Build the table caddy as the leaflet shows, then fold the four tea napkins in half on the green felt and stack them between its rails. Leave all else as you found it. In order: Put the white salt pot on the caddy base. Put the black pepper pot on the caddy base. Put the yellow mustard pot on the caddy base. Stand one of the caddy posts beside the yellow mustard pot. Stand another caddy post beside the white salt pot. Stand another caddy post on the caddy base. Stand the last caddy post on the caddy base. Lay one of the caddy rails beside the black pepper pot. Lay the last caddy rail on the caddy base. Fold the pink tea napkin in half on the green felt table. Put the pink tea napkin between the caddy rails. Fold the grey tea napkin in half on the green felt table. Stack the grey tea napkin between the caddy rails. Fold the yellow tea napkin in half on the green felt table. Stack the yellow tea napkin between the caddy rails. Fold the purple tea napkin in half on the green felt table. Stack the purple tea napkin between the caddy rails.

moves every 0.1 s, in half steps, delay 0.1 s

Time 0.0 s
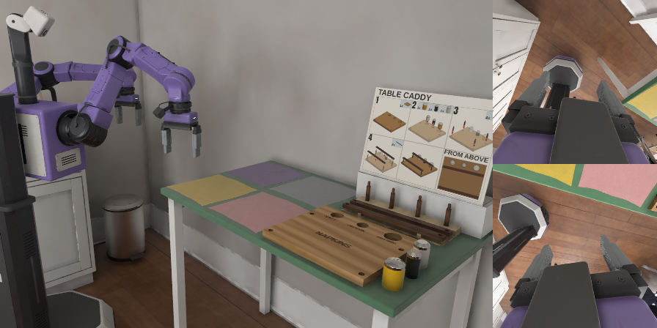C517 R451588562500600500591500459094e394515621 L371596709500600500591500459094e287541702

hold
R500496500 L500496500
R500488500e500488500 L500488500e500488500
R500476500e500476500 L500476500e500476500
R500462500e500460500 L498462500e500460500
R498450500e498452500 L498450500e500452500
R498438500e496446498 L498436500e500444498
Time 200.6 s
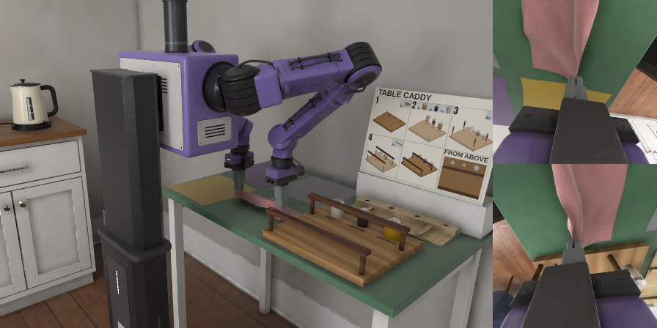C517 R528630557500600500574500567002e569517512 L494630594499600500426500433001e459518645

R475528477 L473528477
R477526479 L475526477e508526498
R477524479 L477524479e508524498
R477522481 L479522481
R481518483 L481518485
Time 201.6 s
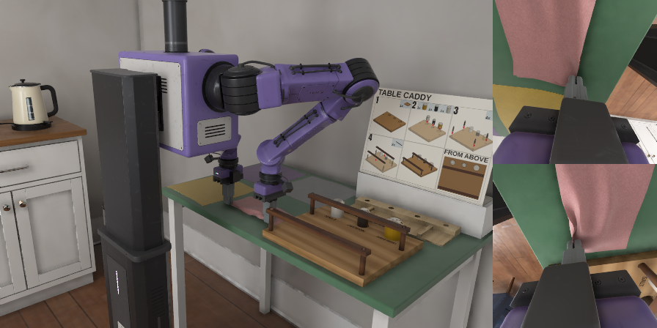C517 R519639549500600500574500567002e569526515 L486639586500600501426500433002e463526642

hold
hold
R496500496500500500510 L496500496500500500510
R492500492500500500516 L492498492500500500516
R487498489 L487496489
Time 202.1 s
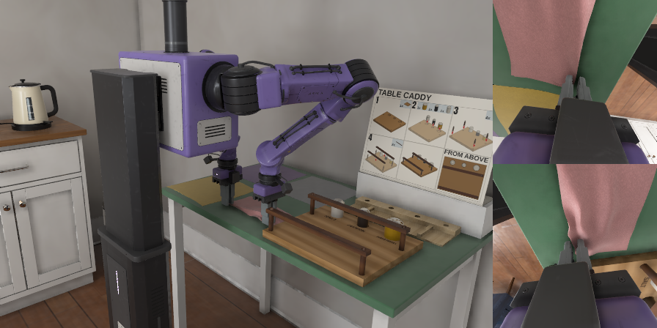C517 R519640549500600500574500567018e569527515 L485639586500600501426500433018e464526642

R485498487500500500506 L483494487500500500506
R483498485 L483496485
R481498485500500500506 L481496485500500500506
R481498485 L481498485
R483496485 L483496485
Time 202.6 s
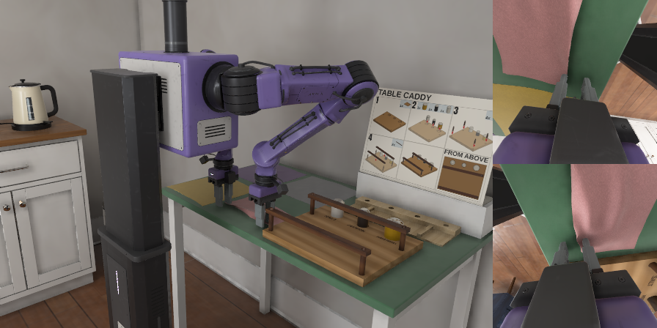C517 R515639546500600500574500567030e569528515 L482638583500600501426500433030e464526641

R487488489 L487490489
R492478492 L494478492e494490504
R498468498 L498468498
R500462500e501474484 L500462500
R500464500 L500464502
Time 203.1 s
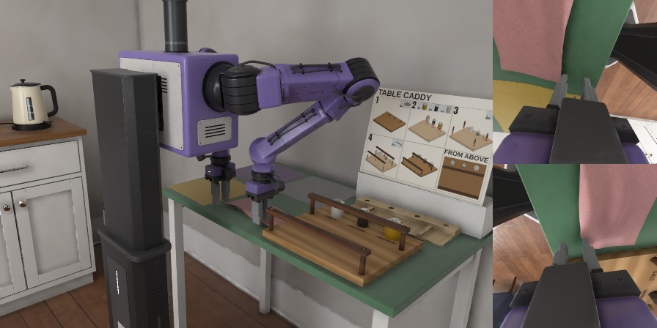C517 R513635544500600500574500567030e569526515 L480634581500600500426500433030e464524641

R500470500 L500470500
R500482500 L500480500
hold
hold
hold
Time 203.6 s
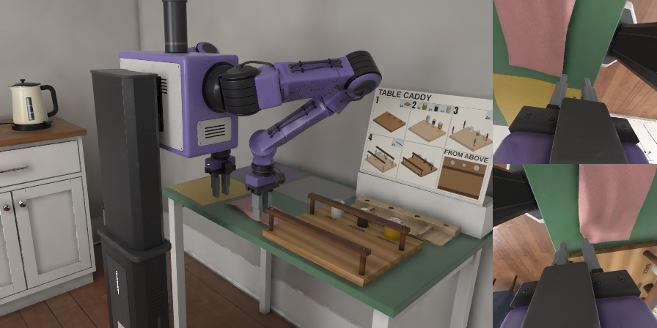C517 R513630544500600500574500567030e569522512 L480629581500600501426500433030e463519642

R502502502 L504504502
R506504504 L508506506
R510508507502502498500 L515510509
R515510509 L519512513500500498500
R519514513 L525516517502500498500
R521516515502500498503 L529520521502500496503
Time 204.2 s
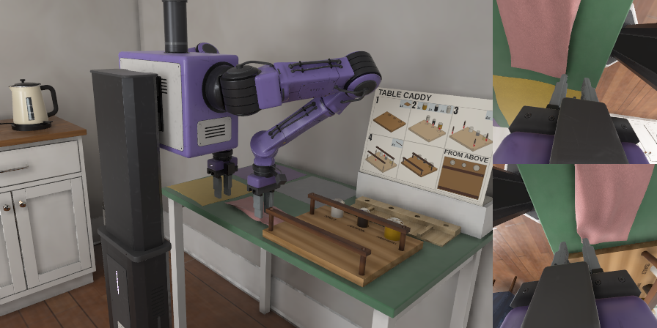C517 R515632545501600501575499567030e569522512 L482631582500600500426500433030e463520642

R521518513502500496500 L529522521
R519520511 L527522517502500498500
R515520509502500498500 L521522513502500498500
R510522507 L515522509
R506520504 L508522506e500518504
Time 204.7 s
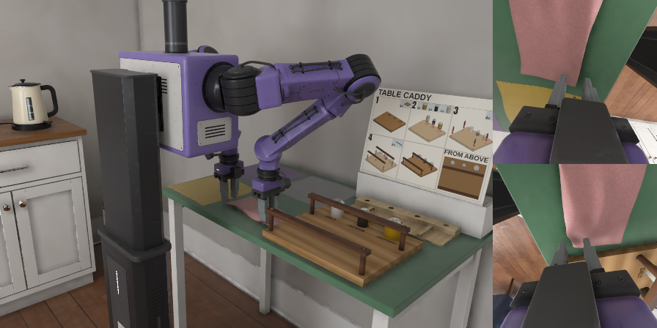C517 R519636547503600501575497567033e569524513 L488636586502600502426503433033e464523642

R502518502 L504518504e498520504
R500514500 L500514502
R500510500 L500510502
L500506500
R500502500500500500497
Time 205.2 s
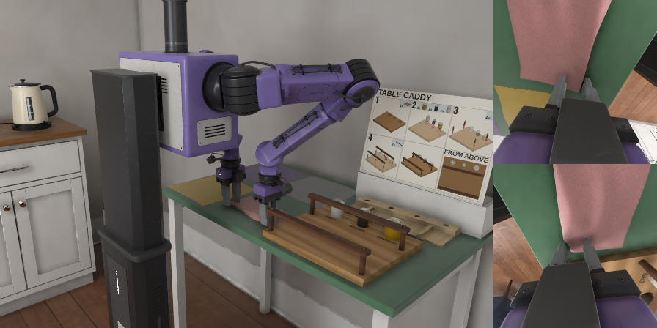C517 R520639548503600502574497567033e569527514 L489639587502600502426503433033e464526642

R500500500500500500509
hold
hold
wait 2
R500502500
L500502500
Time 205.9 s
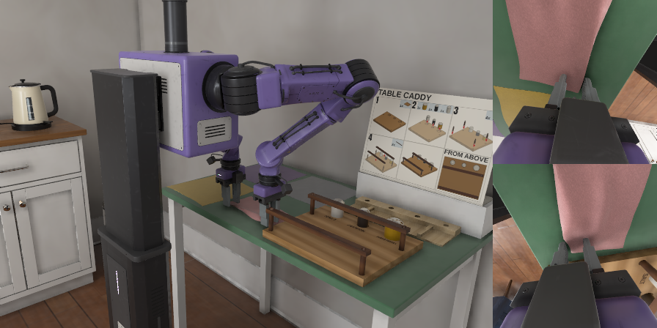C517 R520640548503600502574497567032e569527514 L489640587502600502426503433033e464527642

R500504500 L500504500
R500504500 L500506500
R500506500 L500506500
L500506500
R500504502500500500495 L500504502500500500495
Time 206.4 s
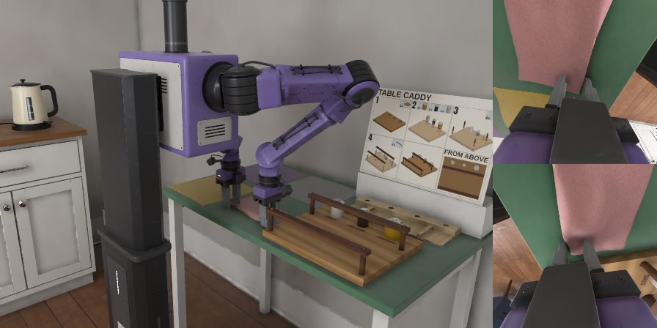C517 R520640548503600502574497567032e569527514 L489641587502600502426503433033e464527642

R502504502 L502502502
R504504504500500500495 L504502504500500500495
R504502504 L504502504500500500495
R506502504500500500495 L504502506500500500495
R506502506 L506502506500500500495
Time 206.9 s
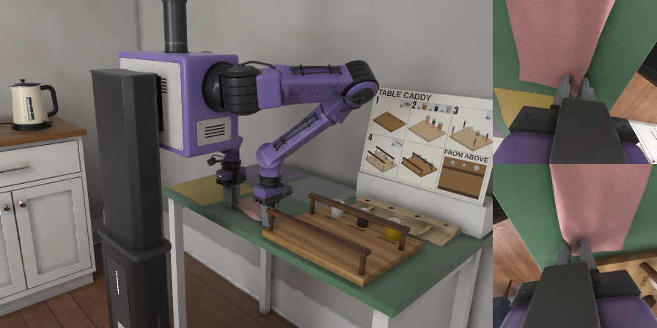C517 R520641549503600502574497567017e569528515 L489641588503600502426504433021e464527642

R506504506500500500495 L506504506500500500495
R506504506 L506504506500500500495
R506504506500502500496 L506504506500500500495
R508502508 L506504506498500500496
R508502508500500500497 L506504506
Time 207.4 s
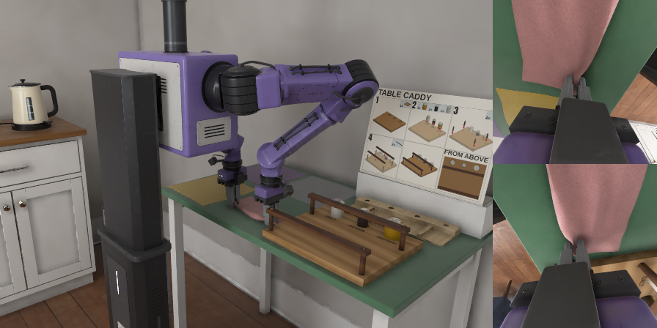C517 R521641549503600502575497566010e569527515 L490641588503600503425504433011e464527642

R508504508 L506504508500500500497
R506504506 L506504508
L504502506500500500497
R504504504500500500497 L504504504
hold
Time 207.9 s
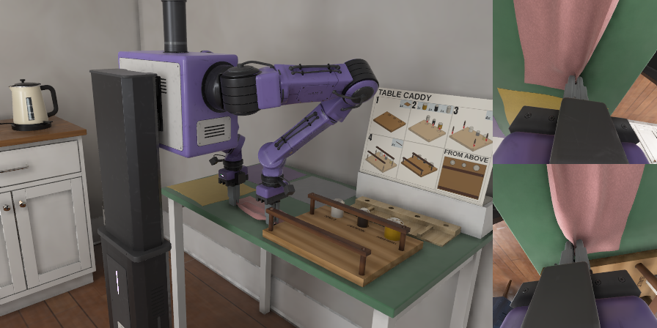C517 R522641550503600502574497567005e569527515 L491641589502600502425503434002e464527642

hold
L502504502500500500497
R502504502500502500497
hold
L502504502500500500504
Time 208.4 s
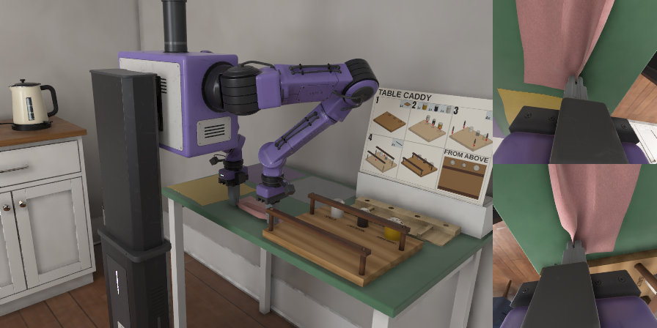C517 R522641550503600502575497566002e569527515 L491641589502600502425503434002e464527642

hold
hold
R502504502500500500504
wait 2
R502500502 L504500504
R504494504 L504494504
R506486506498498502500 L506486506498498500500
R506478506 L504478504
R508470508498498502500 L506470506496498502500
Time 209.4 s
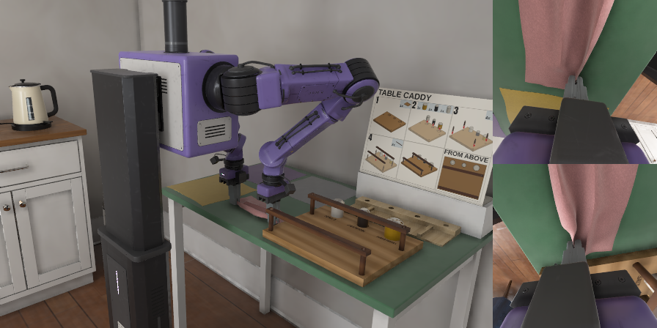C517 R523640551502600502575497566002e569526515 L492640590502600502425503433002e464526642

R511462509498500502500 L506462506
R515456513498500502500 L511456509498500504500
R517452515498500502500 L515450511498500502500e480466509
R521448519 L517448515e477466511
R523444521 L519444517e475466511
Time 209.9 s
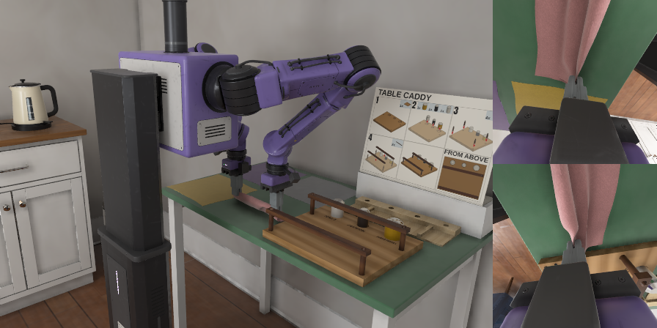C517 R525632553501600501574499567002e569518512 L494632592501600500426501433002e461519643

R523442523 L521442519e476462507
R523440521 L521442519e476464507
R525442521 L521442517e478468505
R525440521 L521440519
R527442521e494472470 L523440519
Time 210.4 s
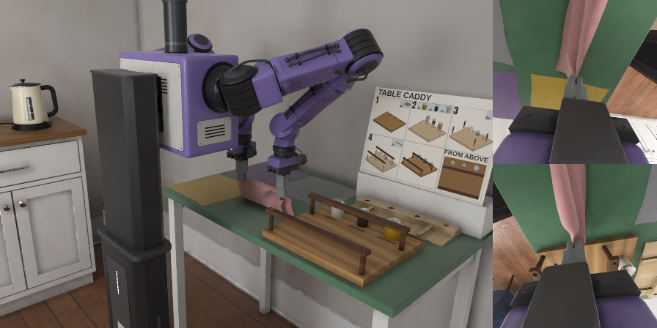C517 R530619558500600501574499567002e567508507 L498619595501600500426500433002e455512646

R527440519e492474468 L525440517
R529440517e492478468 L527442515
R529440517e490476470 L529442515
R529442515e491478472 L529442515
R529442515e491480472 L529440515
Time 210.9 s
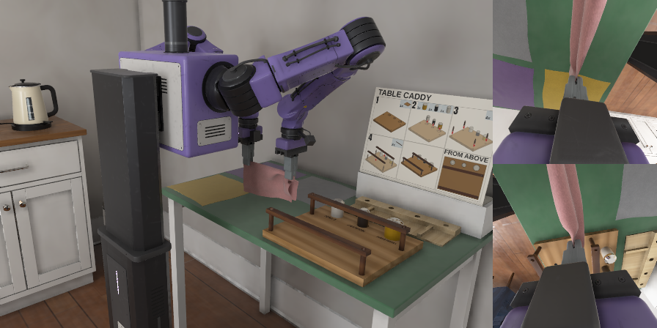C517 R536606562501600501574499567002e566502500 L503606599501600500426500433002e451505646

R529440515e491480474 L531440514
R529442515e491482476 L529442515
R527448513e493484480 L527448513
R523456511 L523456511
R518464509 L518466509
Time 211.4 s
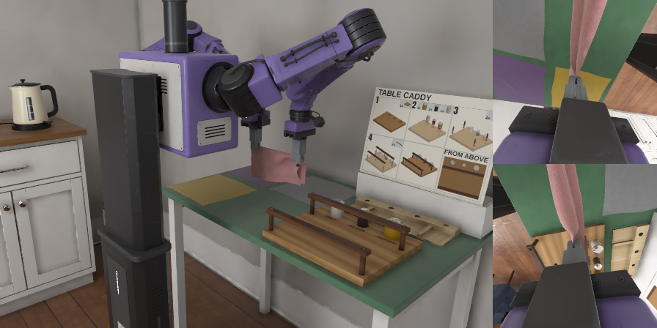C517 R543593565500600501574499567002e564498494 L510593602501600500426500433002e448500645

R514474505 L512474505
hold
L504492502
hold
L500500500
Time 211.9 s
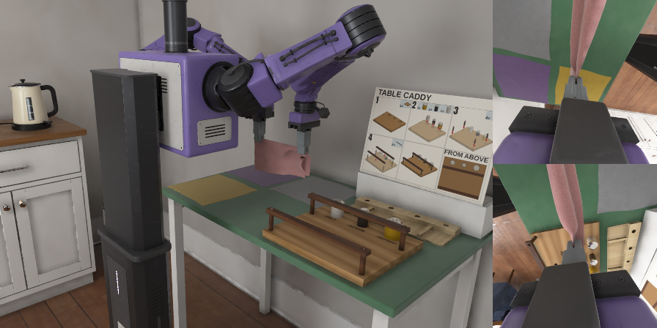C517 R545588566501600500574499567002e563496493 L512588603501600500426500433002e447498644

hold
hold
hold
hold
hold
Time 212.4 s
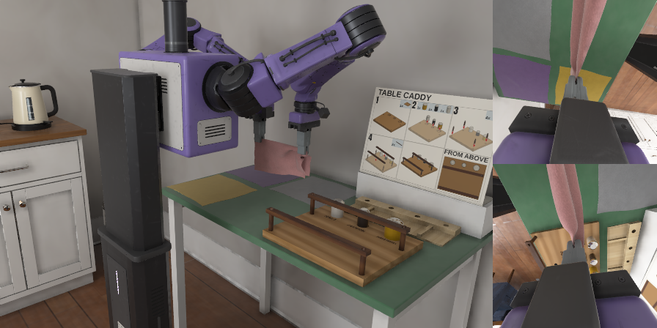C517 R545588566501600500574499567002e563496493 L512588603501600500426500433002e447498644

hold
hold
B500500497
B500500487
B500500472
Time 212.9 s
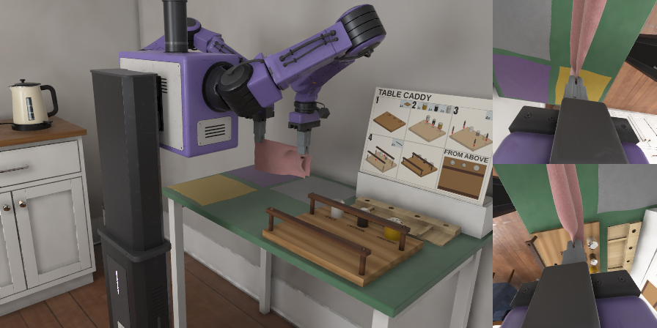C517 R545588566501600500575499566002e563496492 L513588603501600500426500433002e448498644

L502500498 B500500457
R502500496 B500500445
B500500435
B500500428
R500498498 L500500498 B500500425
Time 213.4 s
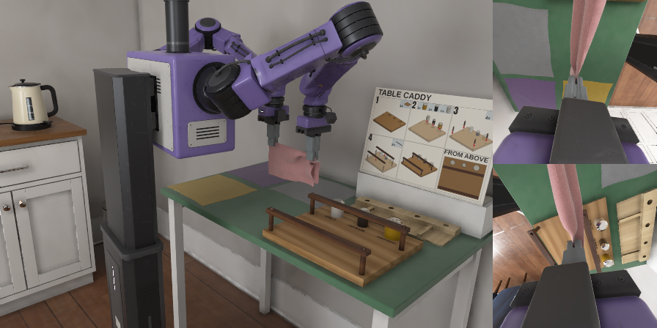C517 R550588547501600500586499552002e555496474 L525588589500600499415500448002e466498642

L500498498500502500500 B500500425
B500500429
B500500436
B500500447
L498500502 B500500460
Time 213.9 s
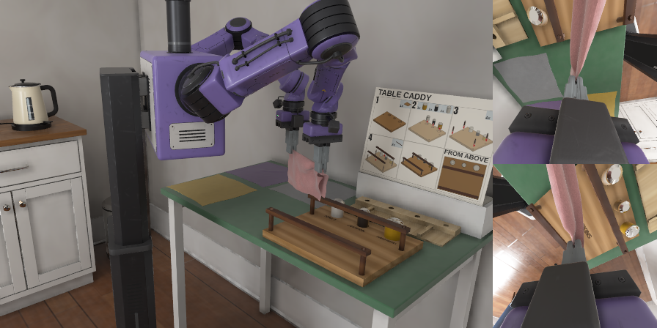C517 R551588519501600500596499529002e537496447 L537588567500600500404500472002e494498633

R498500504 L498500504 B500500475
hold
R500500506 L498500506500498500500
hold
R500500502 L500500502
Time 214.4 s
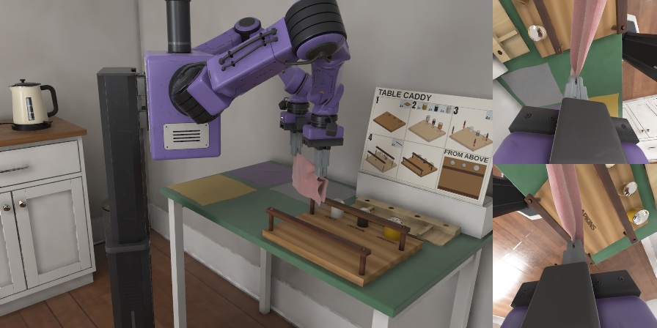C517 R550588513501600500597499523002e530496440 L539588562500600500403500477002e502498629

hold
hold
hold
hold
hold
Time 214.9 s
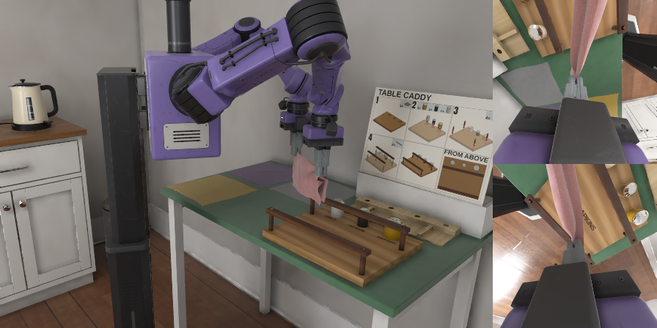C517 R550588513501600500597499523002e530496440 L539588562500600500403500477002e502498629

R508500498500498500500 L502500498500498500500
R516500495500494500500 L506500494500496500500
R528502493500492500500 L511502487500492500500
R536502490500488500500 L515502483500488500500
R549502487500484500500 L521504479500484500500
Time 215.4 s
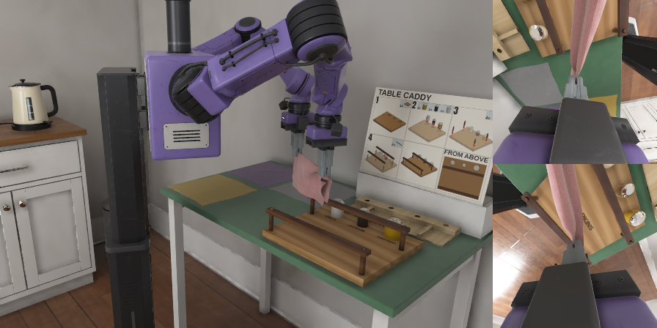C517 R553588512501600500596499526002e531497440 L540588560500600500404500474002e503498627

R557502485500480500500 L523504475500482500500
R563502485500478500500 L526504471500478500500
R565502485500478500500 L526502469500476500500
R565504487500478500500e514524501 L528502468500476500500
R565504487500476500500e514524503 L528502468500476500500
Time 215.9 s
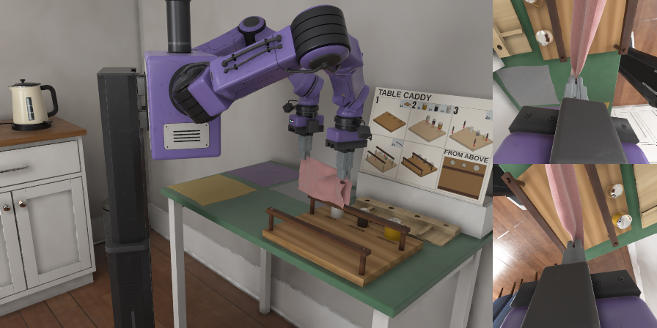C517 R566589509500600500591500541002e532500440 L546589555500600500409500459002e506498620

R565504487500476498500e514524505 L528504468500476498500
R565502487500476498500e515520509 L528504466500476498500
R563504489500476498500e515520511 L528504466500476498500
R561504489500476498500e517520515 L528504466500476500500
R554510491500476498500 L525508471498478500500
